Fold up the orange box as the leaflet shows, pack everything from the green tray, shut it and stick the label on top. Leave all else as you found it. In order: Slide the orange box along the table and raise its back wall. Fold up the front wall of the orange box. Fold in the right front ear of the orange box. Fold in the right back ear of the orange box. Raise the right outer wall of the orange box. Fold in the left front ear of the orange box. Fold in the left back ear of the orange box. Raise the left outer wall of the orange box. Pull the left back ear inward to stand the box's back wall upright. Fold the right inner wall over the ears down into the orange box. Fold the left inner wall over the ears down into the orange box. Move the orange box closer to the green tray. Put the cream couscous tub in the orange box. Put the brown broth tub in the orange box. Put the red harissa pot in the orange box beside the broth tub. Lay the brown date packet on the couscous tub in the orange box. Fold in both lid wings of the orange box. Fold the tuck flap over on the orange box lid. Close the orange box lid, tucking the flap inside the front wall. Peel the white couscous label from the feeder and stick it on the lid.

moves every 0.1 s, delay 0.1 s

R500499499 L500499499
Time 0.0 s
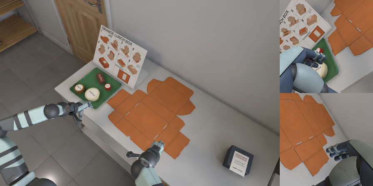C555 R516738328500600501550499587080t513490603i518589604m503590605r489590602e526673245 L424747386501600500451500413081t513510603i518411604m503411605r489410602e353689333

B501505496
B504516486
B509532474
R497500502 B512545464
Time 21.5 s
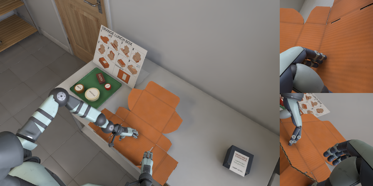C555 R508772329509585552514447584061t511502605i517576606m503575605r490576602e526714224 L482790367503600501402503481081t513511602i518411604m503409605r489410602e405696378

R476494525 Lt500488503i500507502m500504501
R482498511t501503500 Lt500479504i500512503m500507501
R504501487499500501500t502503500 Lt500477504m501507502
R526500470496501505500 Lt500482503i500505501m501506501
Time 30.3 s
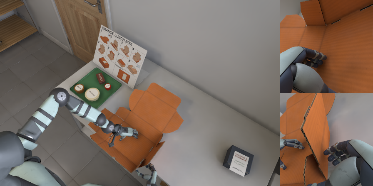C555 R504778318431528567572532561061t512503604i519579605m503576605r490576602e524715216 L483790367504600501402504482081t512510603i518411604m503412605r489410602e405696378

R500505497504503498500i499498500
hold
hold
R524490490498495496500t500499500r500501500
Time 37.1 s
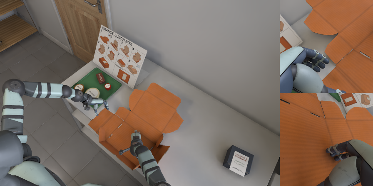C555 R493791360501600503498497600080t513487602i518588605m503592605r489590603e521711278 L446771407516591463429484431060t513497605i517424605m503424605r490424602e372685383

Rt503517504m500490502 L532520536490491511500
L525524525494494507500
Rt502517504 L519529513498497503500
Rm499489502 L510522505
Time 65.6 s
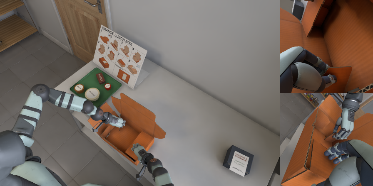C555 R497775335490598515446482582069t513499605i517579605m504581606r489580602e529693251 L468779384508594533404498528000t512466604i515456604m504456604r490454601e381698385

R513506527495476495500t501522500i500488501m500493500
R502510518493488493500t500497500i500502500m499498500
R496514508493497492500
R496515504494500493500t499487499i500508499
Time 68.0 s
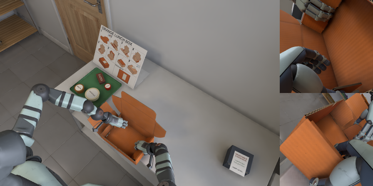C555 R503788345496600503421495561041t513515604i518567605m503571605r490568602e522697275 L468777384508594533404498528056t513497604i517428605m504429605r490427602e380697385

R501500497t501513497i500489498m500494499r500498500 L484455499488493502500r500498500
R501499498t501512497i500489498m500495500r500498500 L472453499479488502500e466484497
R502499498t501512497i499488498m500495500r500498500 L462453501472484502500
R502498498t501513497i499487498m500496500r500497500 L457462509469482499500
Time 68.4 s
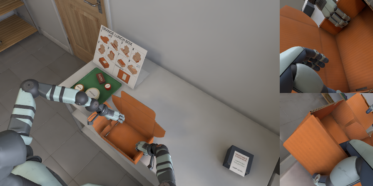C555 R503789344496600503421495561027t513523603i518561605m503563604r490566602e523697275 L462759383504598517402501519066t513500605i517421605m504422605r490421603e371688384

R502498497t501515496i499486497m500496499 L457474518469482495500
R502498497t501517495i500485496m500495499r500497500 L458487528470482490500
R502498498t502518495i500484496m500495499r500497500 L458496535471481487500
R502498498t502519494m500495499r500497500 L458502538472481485500
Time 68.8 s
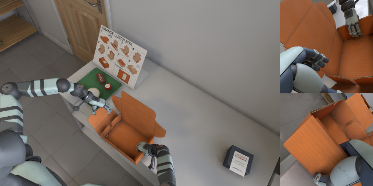C555 R505788344496600503421495561023t513524603i518559605m503560604r490562602e523697274 L442747391516594470402512487066t513500605i517421605m504422605r490421602e344694378

R502498497t502521493i499483495m500494499r500497500 L459503537473481485500
R502498496t502522492i499482494m500493498r500497500 L462510529475484485500
R503498496t503523491i499481494r500496499 L467519519479488486500
R503499497t503524491i499481494m501493498 L475531506485493488500
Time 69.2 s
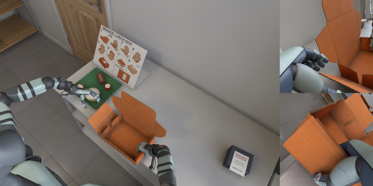C555 R505788343496600503421495561020t513525603i518558605m503559604r490559602e524696273 L426750404544571445412522457066t513500605i517421605m504422605r490421603e333703373

R503500497t503524490i499481493m501493498r500497499 L482541495490497489500
Rt503524490i500481493r500497500 L487548487494500489500
Rt503523490i500481493m500494498 L489549484495501489500
Rt503523490i500481493m500494498r500498500 L493532488497501492500
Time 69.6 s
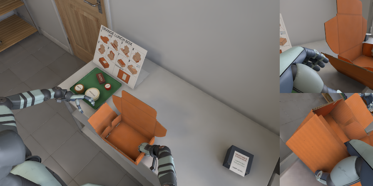C555 R506788342496600503421495561012t513530602i517554604m504555603r490556601e524696273 L420765403556556439418527450066t513500605i517421605m504422605r490421603e333709373

Rt503524489i499481493m500493499r500497500 L497512494
Rt504525488i499481493m500494499 L500500498
Rt504526487i499481492m500493498r500497500
Rt505527485i499480491m500493497r500497499
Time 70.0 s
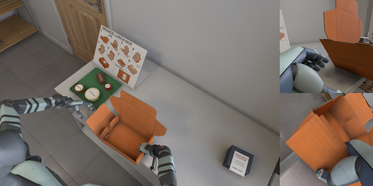C555 R506788342496600503421495561004t513533602i516549604m504551603r490553601e524696273 L418773400559550437419532450066t513500605i517421605m504422605r490421603e336716373

Rt505528484i502479490m500493497r500497499
Rt505529484r500497499
Rt504531482i499478489m501493497
hold
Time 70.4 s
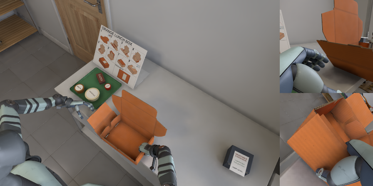C555 R506788342496600503421495561003t513533603i516548604m503550603r490551601e524696273 L418773400559550437419532450066t513500605i517421605m504422605r490421603e336716373

Rt505532480i500477488m501492497r501497500
L500498498
R501499498t506534478i499476487m500491496r500496499 L500498497
R501499497i499476487r500495498
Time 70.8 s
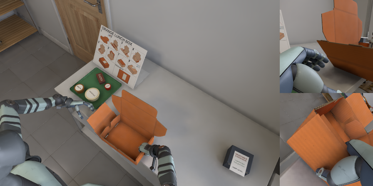C555 R506788342496600503421495561003t513533603i517549604m504550604r490550601e524696273 L418773400559550437419532450066t513500605i517421605m504422605r490421603e336715373

hold
hold
hold
R500501499501500501500t504530483i499480490m499494497r500497499
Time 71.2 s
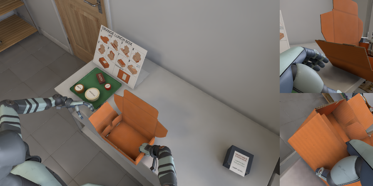C555 R507788342496600503421495561003t514533603i517548604m504549604r490549601e524696272 L418773400559550437419532450066t513500605i517421605m504422605r490421603e336715373

R500505499502500502500t503523489i499484493m499496498r500498499
R501508498502500503500t502517493i499488495m499498499r500499500
R501510498502500504500t501514494i500489496m500499499
R501512498502500503500t501512496i502491497 L501499499
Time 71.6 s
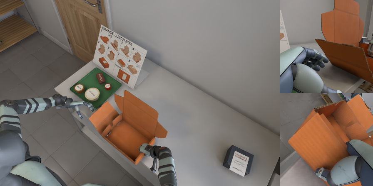C555 R506789342494600505421492561004t513532603i515549604m503549603r489549601e524698272 L418773400559550437419532450066t513500605i517421605m504422605r490421603e336715373

R500512498t501510496i501492497m500501500
Rt501511496i500493498m500500501r500500501
R500511498t501511496i500494498
Rt501511497i500495499
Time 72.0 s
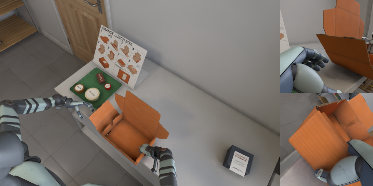C555 R506790342492599507421489560005t513531603i517548604m503550603r490549601e524700272 L418772400559550437419532450066t513500605i517421605m504422605r490421603e336715373

R500511497t500510497r500499500
R500512497m500501500
Rt500510497r500498499
Ri500496498
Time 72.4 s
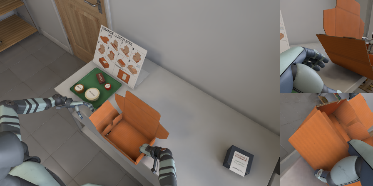C555 R507790342492599507421489560005t514531604i517548605m503550604r489549602e524700272 L418772400559550437419532450066t513500605i517421605m504422605r490421603e336715373

hold
R500511497t500510497
hold
hold
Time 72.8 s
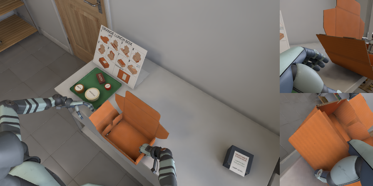C555 R506790342492599507421489560006t513530604i518548604m503551604r489548601e524700272 L418772400559550437419532450066t513500605i517421605m504422605r490421603e336715373

R499503499494500495500
R498505498490500490500
R498507498493500492500t500509497
Rr500499500
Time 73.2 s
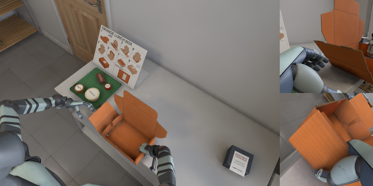C555 R506790343499600501420499561006t513531604i518549604m503551604r489548602e522697275 L418773400559550437419532450066t513500605i517421605m504422605r490421603e336716373

R500505496499500499500
hold
L503500499
L515501496499501500500
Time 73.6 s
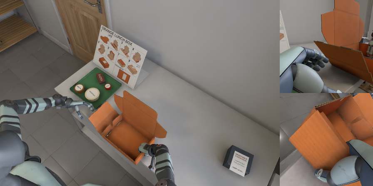C555 R506790343502600499421503561006t513531604i518549604m503551604r489549602e522696276 L418772400559550437419532450066t513500605i517421605m504422605r490421603e336715373

L528500492500504500500
L533486489511514499500
L531471486522523498500
L533466481525524496500
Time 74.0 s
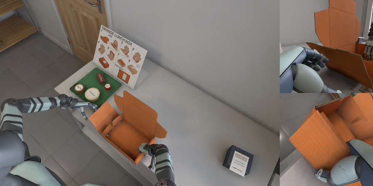C555 R506790343502600499421503561006t513531604i518549604m503551604r489549602e522696276 L427771397553553434415534459066t513500605i517421605m504422605r490421603e342715376

L536471475523521496500
L539480474522519496500
L538488476523518496500
L533496480523518497500
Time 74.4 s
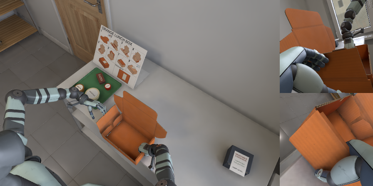C555 R506790343502600499421503561006t513531604i518549604m503551604r489549602e522696276 L441760389537573442411546502066t513500605i517421605m504422605r490421603e351704382

L526501484523517498500
L522508487523516500500i501500500
L519514489522514502500
L517517489521511504500e532485500
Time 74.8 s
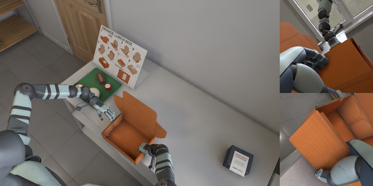C555 R506790343502600499421503561006t513531604i518549604m503551604r489549602e522695276 L453761382527588461418542538066t513500605i517422605m504422605r490421603e365694384

L514519490520508506500e528485498
L507521490517505508500e525486497
L501522492514502509500e521489497
L503519494511501509500e522494497
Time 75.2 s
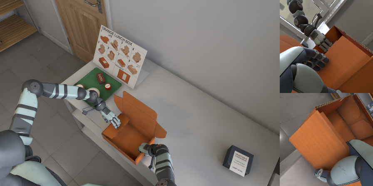C555 R506790343502600499421503561006t513531604i518549604m503551604r489549602e522695276 L458769379516598485421522558066t513500605i518421605m503422605r490421603e377688384

L507516496509501509500i499500500
L509514497506501508500
L506513498505500507500
L502509499
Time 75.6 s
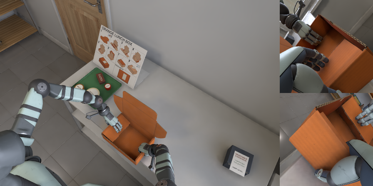C555 R506790342502600499421502561006t513531604i518549604m503551604r489549602e522695276 L460777378503600498421503561066t513500605i517421605m504421605r490421603e388686382

L500504500501500502500m500500501
hold
hold
L503504498500502500500i500503500m499500500
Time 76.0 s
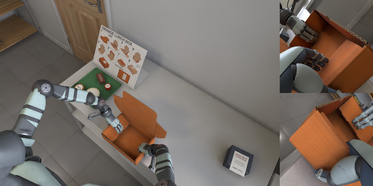C555 R506790342502600499421503561006t513531604i518549604m503551604r489549602e522695276 L460779378500600500421500561067t513500605i517421605m504421605r490421603e389686382

Rt501508498r501498499 L505507496499504499500t500497500i500506501r500504500
L504508497i500501500
L501507499t500501500i500501500r500504500
L499506500500500499500t500494501i500503500m501502500r500504500
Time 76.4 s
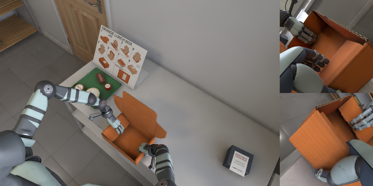C555 R506790343502600499421503561006t513531604i518549604m503551604r490548602e522695276 L462781377501600499423501564064t513499605i517424605m503421606r490424602e391688382

L498506501499500499500i500505501
L497506501499500499500t500493501
L497507501i500504500m500501500
L498507501499500499500t500497500i500504500
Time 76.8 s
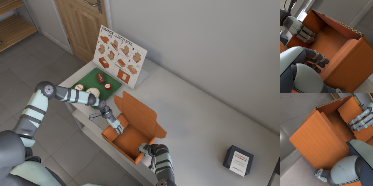C555 R506790342502600499421503561006t513531604i518549604m503551604r490549602e522695276 L461783378502600498423503564059t513496605i517426606m504422606r490427602e391690382

L498507501
L497506501499500499500t500498500i500504500m500501500r500501500
L497505502t500498500m500502500r500502500
L497504502i500504500
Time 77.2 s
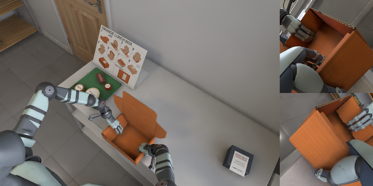C555 R506790342502600499421503561006t513531604i518549604m503551604r490549602e522695276 L460785379504600497423505564056t513494605i517428606m503423606r490428602e390692382

L497503502t500498500m500502500r499502500
L497501501t500498500i500504500m500502500r499502500
L497500502t500497500
Lm500502500r500502500
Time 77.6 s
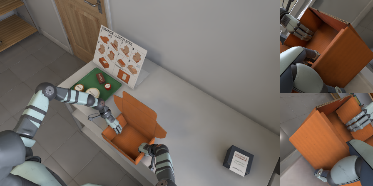C555 R506790343502600499421503561006t513531604i518549604m503551604r490549602e522695276 L459786379504600497423505564052t513492605i517429606m504425606r489430603e390692383

L497499502t500497499i500504499r500502500
L497499502m500502499r500503500
Lt500496499i500506500m500504500r500501499
L499499501t500496499i500507500m500505499r500501499
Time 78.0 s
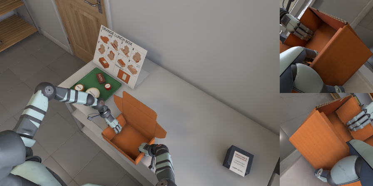C555 R506790343502600499421503561006t513531604i518549604m503551604r490549602e522695276 L458786380504600497423505564047t513488605i517430605m504427605r489431603e389692383

Lt500496500i500508500m500504500
R500500499500500500500 L500500499t500496500i500508500m500504500r500501500
L500500499t500496500i500508500m500503500
Rt501509497i499494499m500499500 Lt500496499i500508499m500503500
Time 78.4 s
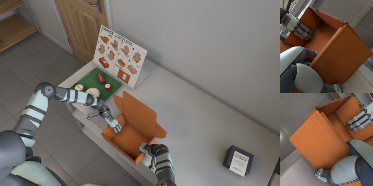C555 R506790343502600499421503561006t514531604i518549605m503551604r490549602e522695276 L458786381504600497423505564038t513484604i517434605m504432605r489432602e389692383

R499500499 Lt500496499i500507499m500504500r500501500
Lt500495499i500508499m500504500
Ri500493498r500498499 Lt500494499i500508499m500504500
Rt501511496i500492497m500498499 Lt500492499i500508499r500501500
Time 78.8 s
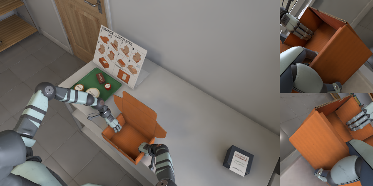C555 R506790343502600499421503561005t514531604i517549605m503550604r490549602e522695276 L458786381504600497423505564031t513481604i518438605m504437605r489433602e389692383

R499503498t502523489i499485494m501495498r500496499 L499499500t501490498i500508498m500503499
R499505498500500499500t505535478i499477488m501491496r500495498 L498499501t501489498i500508499m500503500r500502500
R499505498t506538475i499476487m501491496r500494498 L497498501t501488497i500509498m500504499
Ri500476487m500491496 L497498501t501488497i499510498
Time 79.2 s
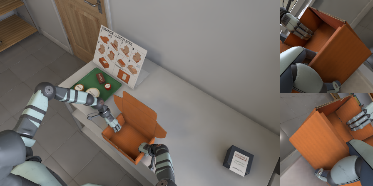C555 R506790343503600499421503561003t513532604i516548605m504549604r490548602e522695276 L458786381504600497423505564025t513478604i518441605m504440605r489434602e389692383

Rt506538475r501494497 L497498502t501487497i499513497m500505499r500502500
Rt506538474 L496498502i499514497
Ri499476487 L496499503t501486496i500514496m500506498r500502500
L496500503i500516496m500507498r500502500
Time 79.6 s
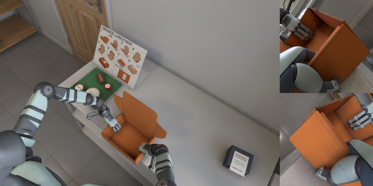C555 R506790343503600499420502561003t514532604i517548605m503548604r490548601e522695276 L457785381504600497423505564023t513476604i517440606m504440605r489436602e388692383

L495500503t501486495r500503500
L495500503t502485495i499517495
L495500503t502484495i499518495m500508498r500503500
Lt502484494i499519494m500509497r500503500
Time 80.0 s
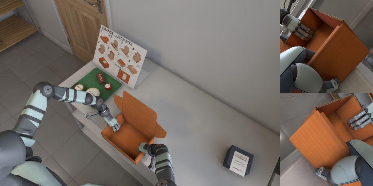C555 R506790343502600500420502560003t514533604i517548605m503548604r490548601e522695277 L457785382504600496423506564022t513474603i518440606m503440605r489439602e387692383

Lt502483494i499520494
Lt502482493i499521493m500510497r501504499
Lt502481493
Lt502480492i500521493
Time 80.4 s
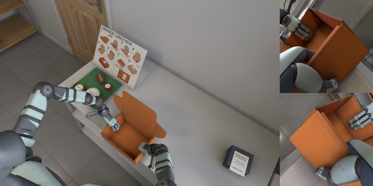C555 R506790343502600500420502560003t514533604i517548605m503548604r490548601e522695277 L457785382504600496423506564021t513474603i517440606m503440605r489440602e387692383

Rt505537475i499475486
Lt503478491i499522493m501510497r500502500
Lt503478490r500502500
Lt503477489i499521492m500509497r500503500
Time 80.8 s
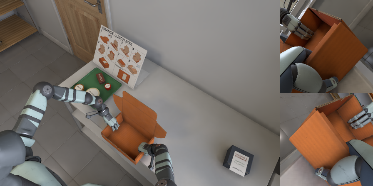C555 R506790343502600500420502560003t514533604i517548605m503548604r490548601e522695277 L456785382504600497423505564013t513471603i518445605m503445604r490444601e387692383

Lt504476488i501520492m500509497
Lt504477489i501518493r500503500
Lt504476488i498519492m500507498r500503500
L500498498t502474486i495520491m500507498
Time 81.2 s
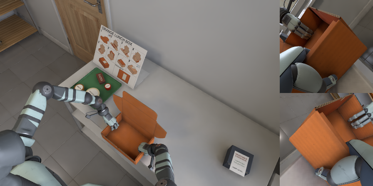C555 R506790343502600499420502560003t514533604i517548605m503548604r490548601e522695277 L456786383504600497423505564004t515467602i522452604m504451603r490447601e387692383

Lt503472485i497521490m500509497r500503499
Lt503471483i497522489m501509496r500503499
Lt504469483i498523489m501510496
Lt504468481i498524488
hold
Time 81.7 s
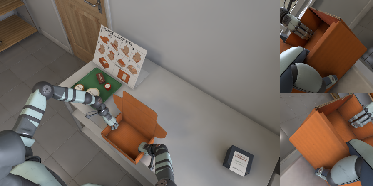C555 R506790343503600499420502560003t514533604i517548605m503548604r490548601e522695277 L456785383504600497423505564003t514467603i518452605m503451604r490450601e387691383

Lt505467479i498525486m501511494r500502500
hold
Lt505466478i498526486r500503499
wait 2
L500502500499500499500t503470483i498522488m499509496
L499506500498500497500t502477489i498518491m499506497r500501500
